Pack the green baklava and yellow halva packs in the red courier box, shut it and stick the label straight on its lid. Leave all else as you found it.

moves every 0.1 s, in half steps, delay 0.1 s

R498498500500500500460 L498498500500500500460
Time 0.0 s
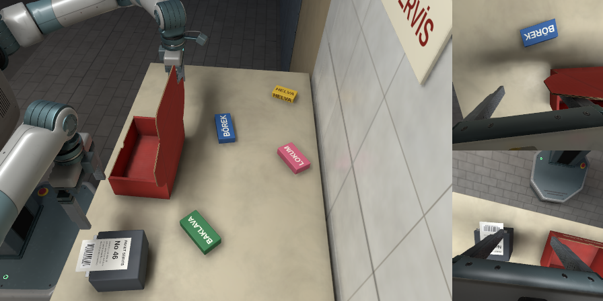C549 R420674360500600500500500600128e391620282 L462677466500600500500500400128e415622536

R504498496500502500460 L495498509500500500460
R511498487500506500460 L492498521500500500460
R527496471500514502478 L487498550500500500470
R547496451502522504500 L481498583
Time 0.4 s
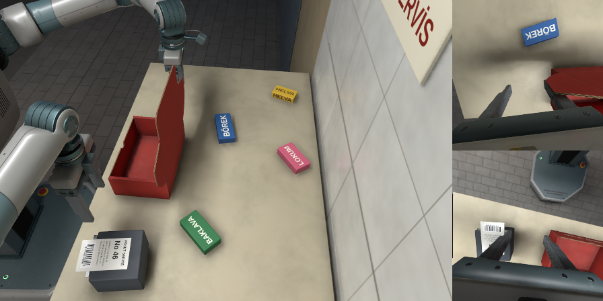C549 R421674359500600500502500600074e391620281 L461677468500600500500500400073e415622537

R569494432503532506500 L496502609499504494500
R588496422503540506500 L523506622499508488500
R603500430503546508500 L565510614498514480500
R620510453503550508500e531506525 L603514599497516474500e474518537
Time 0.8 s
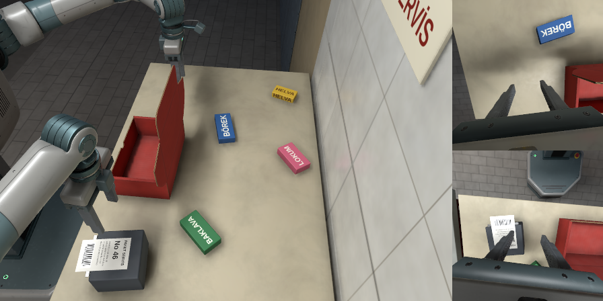C549 R432674349497600502519499598074e388622279 L462677484504600499497500400068e408624548

R627520486503552508500e557502546 L627518581497520470500e488518515
R630526516501552506500 L643518571497522468500e498520504
R627530542501550506500 L646518565496522466500e508526495
R623532559501546506500 L650516562496522464500e511530491
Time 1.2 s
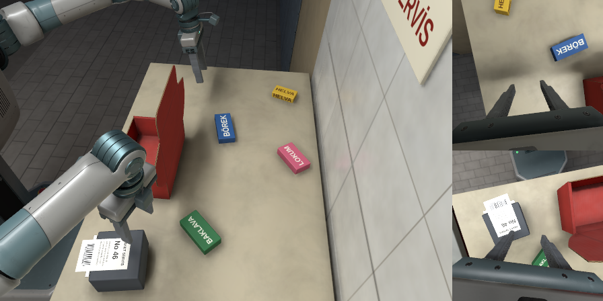C549 R452677346492600506545499589074e394623284 L482680497518598496487498401068e404626553

R614532568502542504500 L647516560496522464500e516528484
R606532567502538504500 L649516558496522464500
R587526557502532502500 L643516555498522466500
R563518543500524502500 L632512552498520466500
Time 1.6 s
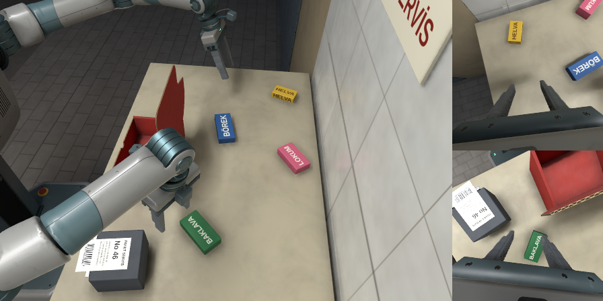C549 R470682356490599509564500577074e407624297 L505683506534594490474499403068e406631551

R539512528500516500500 L611508542499516470500
L584506533497512476500
R507500507 L557502520498508484500
hold
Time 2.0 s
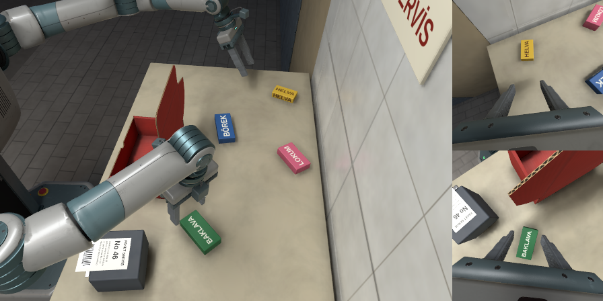C549 R477684360490599510571501571074e413625306 L522685513545588485466502406068e409635547

hold
hold
hold
hold
hold
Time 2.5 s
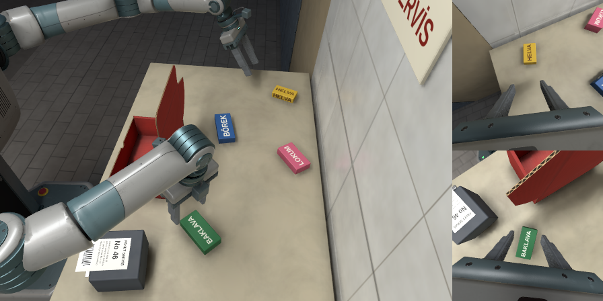C549 R477684361490599510571500571074e413625306 L525685514548587485465503406068e410636546

L498496498
R496496498 L496494496
hold
hold
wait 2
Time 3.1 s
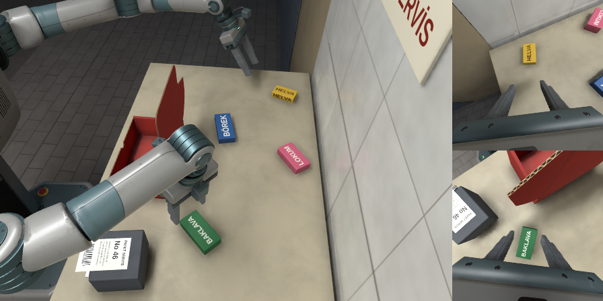C549 R477684360490599510571500571074e413625306 L525685514548587485465503406068e410636546

B501501499
B509504493
B521508482
B531512473
B534514471
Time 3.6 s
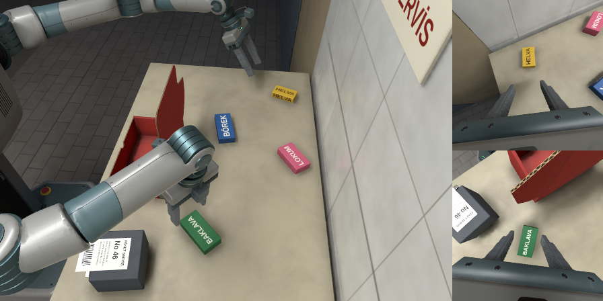C549 R478683358491599510572500569074e414625305 L529684511548586483463503407068e417636545

B530512476
B518507486
hold
hold
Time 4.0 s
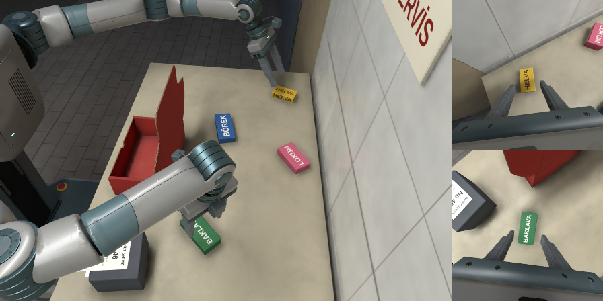C549 R487685351491599510577501564074e418625302 L549686500545587480456502410068e437636542

hold
hold
hold
hold
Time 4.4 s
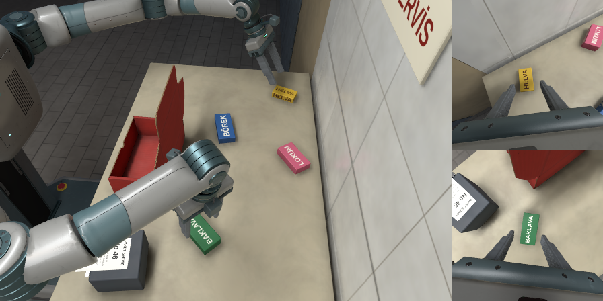C549 R485684351491599511577500564074e417625302 L547684499546587480456503410068e436636542

hold
hold
hold
hold
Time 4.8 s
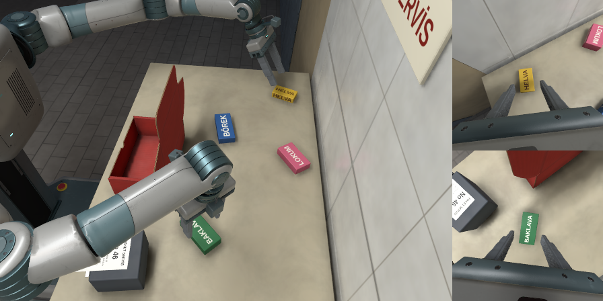C549 R486684351491599510577500564074e417625302 L547685499546587480456503410068e436636542

R498500500
R496508503 L502506500497500495500
R493520507 L506516499496500489500
R490544512 L516538497492500481500
R487564517500498500500 L527556493489502478500
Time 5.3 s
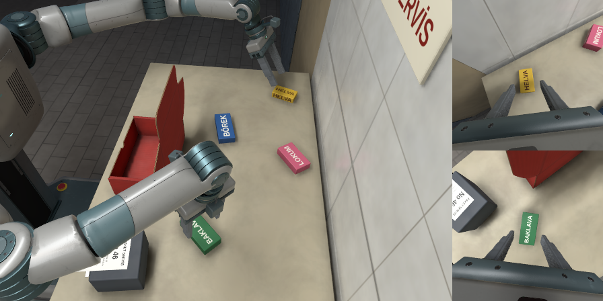C549 R485685351491599511577500564074e417626302 L548686499548585480457503410068e436637543

R489574515 L535562489490502482500
R490570510 L536560487
R491556506 L530546486
R493542504 L522534487
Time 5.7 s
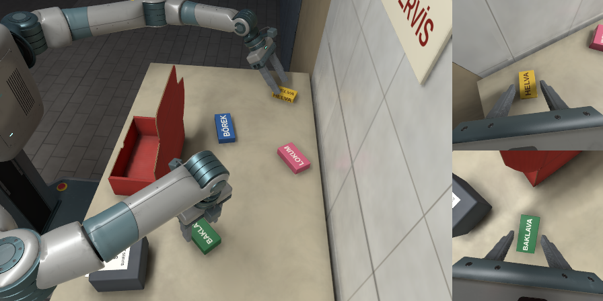C549 R484696354491599510576500565074e418631302 L553695498555579475456502410068e435645543

R495524503 L513518493
R496512503
hold
hold
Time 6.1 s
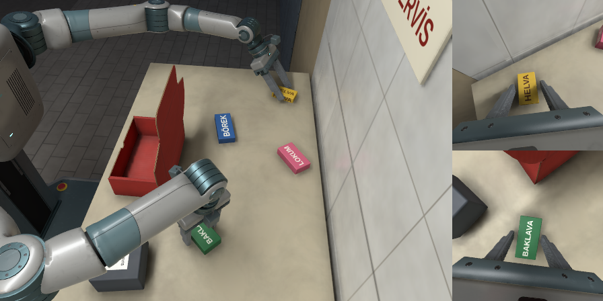C549 R483701354491599510576500564074e417634301 L556700497556579475456502410068e437648540

L498498498
hold
R498498498500500500497 L498498498500500500497
hold
L498498500500500500497
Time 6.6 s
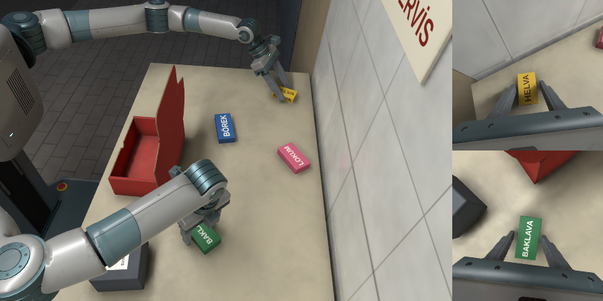C549 R483702354491599510576500565071e417634301 L556700497556579475456502410065e437648540

R498498500500500500497
L498496500500500500497
R498498500500500500497
L498496498500500500497
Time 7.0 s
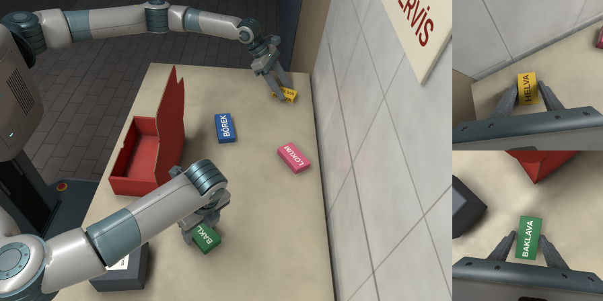C549 R483702354491599510576500565065e418634301 L556700497556579475456502410059e437648540

R498498500500500500497
L498498498500500498497
R498498500502500498497
L496498501500500500497
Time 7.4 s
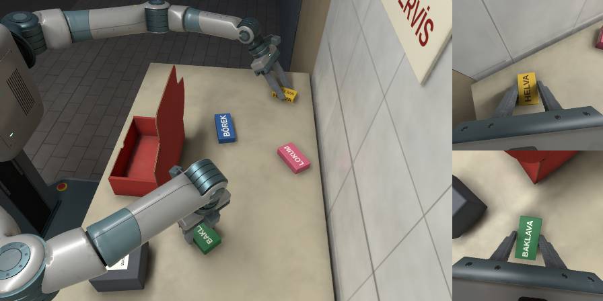C549 R483702354491599510576500565059e418634301 L556700497556579475456502410053e437648539

R498498498500500500497
R498498498500500500500 L496496501500500500497
R498498500500500500497
R498498500
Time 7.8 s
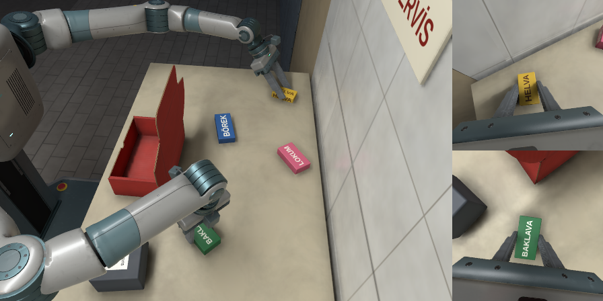C549 R483701354491599511576500565055e417634301 L556700497556579475456502410049e437648540

L498496498
R498496500 L498494498
R498488500 L498484498
R498472500 L498468498
R498444498 L496436499
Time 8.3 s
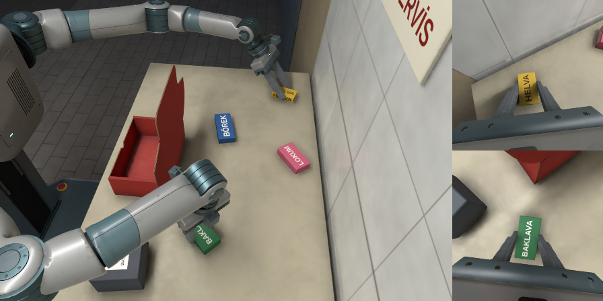C549 R484701354491599511576500564055e417634301 L556699497556579475456502410049e437648540

R495416497 L489410498e502454502
R484392491500496500500 L466392493500498500500
R472380481500492498500 L436396486500494500500
R451392471498486498500 L408422480
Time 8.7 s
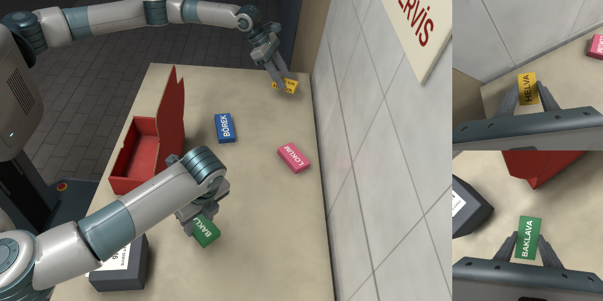C549 R483689354491599511576500565055e417629301 L554686496556579475457502410049e436642542

R439412461498484498500 L396450478500492500500
R442440463498484498500 L408476480
R455462470500488498500e470480471 L429488484500496500500
R474480481 L457494490
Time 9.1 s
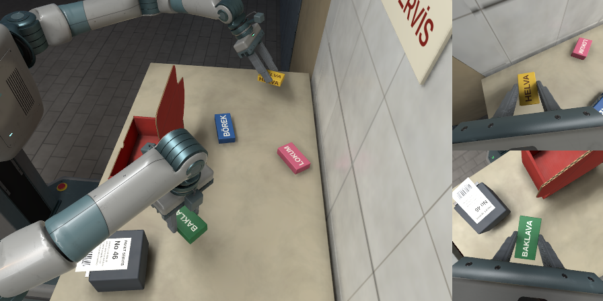C549 R474675348492599509570499571055e411622295 L540678493558578477460503408049e429637552

R486490491
L491498498
hold
hold
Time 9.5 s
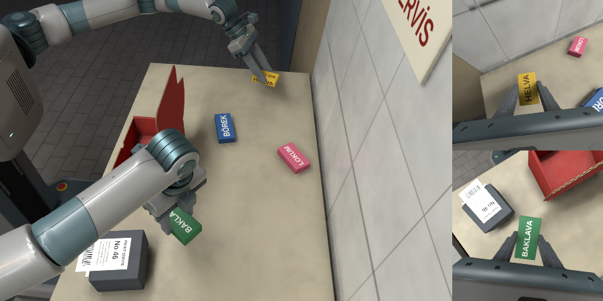C549 R472674347492599509569499573055e408621293 L536678492558579478461503408049e427638555

B499500500
B492499500
B478497500
B462495500
B450494500
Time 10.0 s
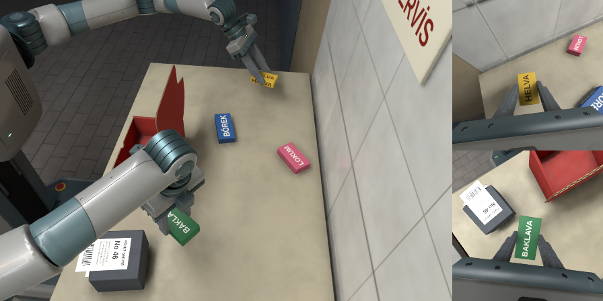C549 R470674347491599509569499573055e405621292 L534680492557579477460502408049e423638555

B442493500
B441493501
B445493501
B455494500
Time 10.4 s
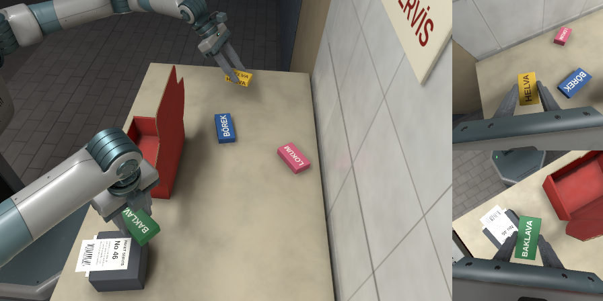C549 R445673346492599509569499573055e382620292 L509678492558579478461503408049e401637554

B468496500
B484498500
hold
hold
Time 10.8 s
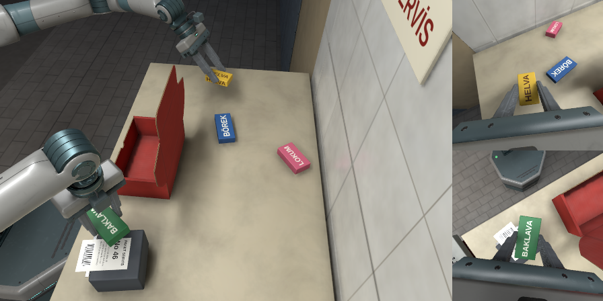C549 R431673346492599509569499573055e368621292 L494678491558578478461503408049e386638553

hold
hold
R492492500
hold
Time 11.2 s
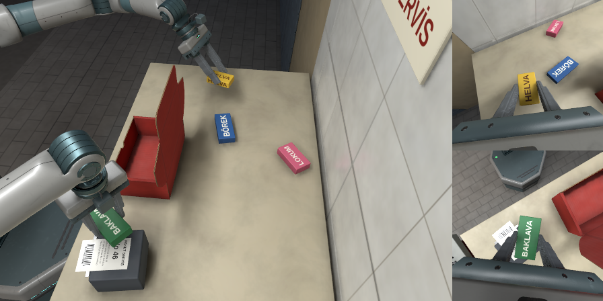C549 R432674346492599509569499573055e368621291 L496679491557579478461503408049e387638553

hold
hold
hold
hold
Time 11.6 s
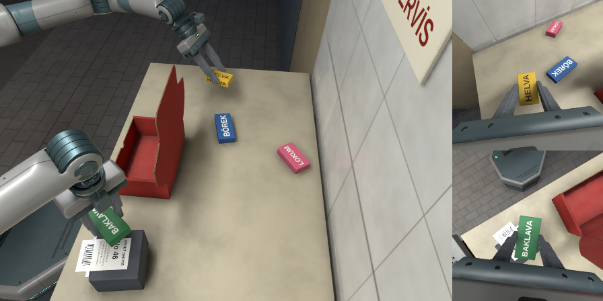C549 R432674346492599509569499573055e368621291 L495678491557579478461503408049e386638553

R499496515500496498500 L484494493500498500500
R504498532500490498500 L470492484500494500500
R509498557497480496500 L449490471500490500500
R512498581497472496500 L431488461500486500500
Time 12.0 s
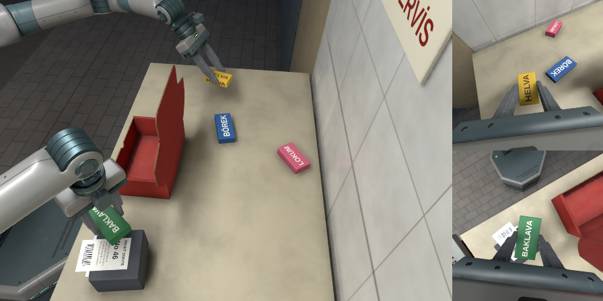C549 R432674347492599509568499574055e369621292 L494678490558579478461503408049e386637554

R517498605497464495500 L410486449500482500500
R519498625496458493500 L394482440500480500500
R523498634496454493500 L384480431500478500500
R522498640496454491500e565488603 L380480430500478500500e512482489
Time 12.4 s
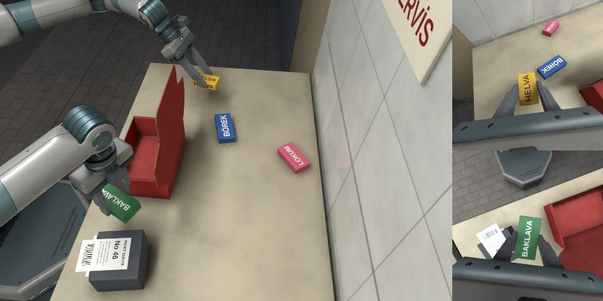C549 R435674362493600506554499584055e377620301 L482676483560579483470503405049e384637556

R524498640496454493500 L378480429500476500500
R524498638496454491500 L378480429500476500500
R522498628496456493500 L387480435500478500500
R519498615498460492500 L401482442500482502500
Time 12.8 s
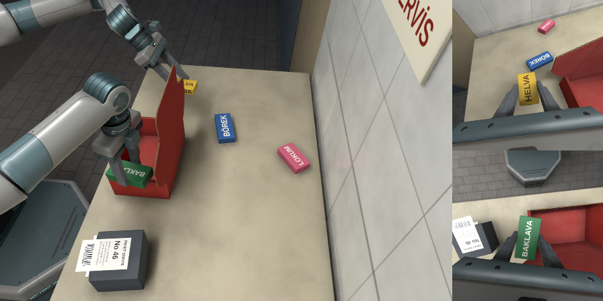C549 R439674384496600502531499595055e387618318 L463673472562578491482503402049e386634554

R514498591499470494500 L419486453498486502500
R509498567499478494500 L440488463498488502500
R504498540499486496500 L461492477
R500498520
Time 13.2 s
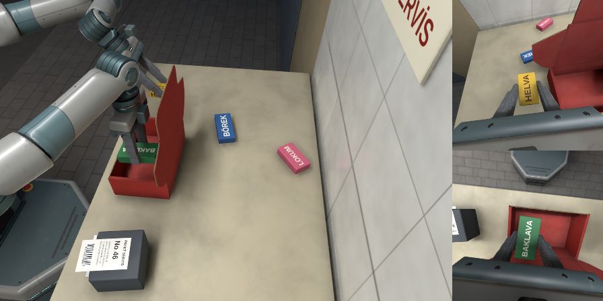C549 R442674400499600500512500599055e392617331 L450671464562578496491502400049e390632548

hold
hold
hold
R500508500
R500522500
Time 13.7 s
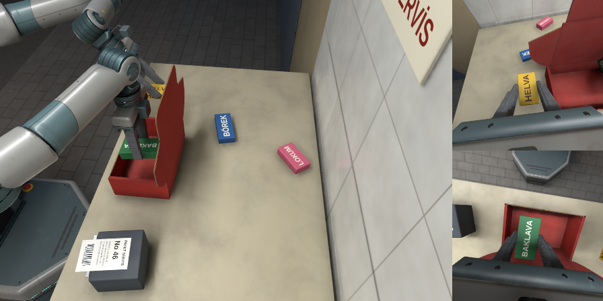C549 R442674403500600500509500600055e393617334 L447671463561579497493502400049e391631547

R500550502 L498498498
R502574502
R500594502
R500600500
